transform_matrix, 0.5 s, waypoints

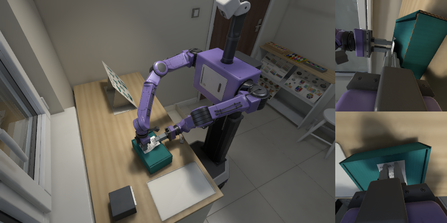R 579 -22 830, 1 0 -100, 5 -100 0, 18. L 486 -24 839, 99 -8 -14, -14 -1 -99, 3. Base. Camera 812 597 1746, -39 -61 -69, -85 52 2
right matrix: 0.999 0.050 0.006 0.579 0.050 -0.999 0.002 -0.022 0.006 -0.002 -1.000 0.830; gripper: 0.018
left matrix: -0.074 -0.143 0.987 0.486 -0.997 -0.006 -0.076 -0.024 0.017 -0.990 -0.142 0.839; gripper: 0.003
base: 0.000 0.000 0.000

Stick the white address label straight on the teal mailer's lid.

right matrix: 0.999 0.051 0.003 0.579 0.051 -0.999 0.003 -0.022 0.003 -0.003 -1.000 0.825
left matrix: -0.075 -0.144 0.987 0.480 -0.997 -0.005 -0.077 -0.024 0.016 -0.990 -0.143 0.841; gripper: 0.014
